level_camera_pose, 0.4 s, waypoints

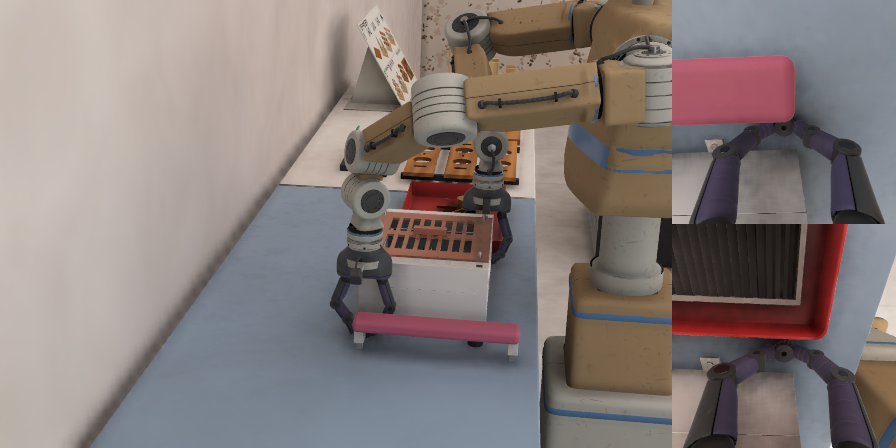R 295 779 1931, 0 100 0, 99 0 -16, 17, tips 0 -17 145, 0 17 146. L 48 779 1612, 0 100 0, -99 0 17, 17, tips 0 17 145, 0 -17 146. Base. Camera 1576, 0 35 94, 100 0 0
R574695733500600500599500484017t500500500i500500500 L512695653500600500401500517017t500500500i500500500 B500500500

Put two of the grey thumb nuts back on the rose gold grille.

R574690733500600500599500484002t500517493i500475489 L512690653500600500401500517001t500465480i500546468
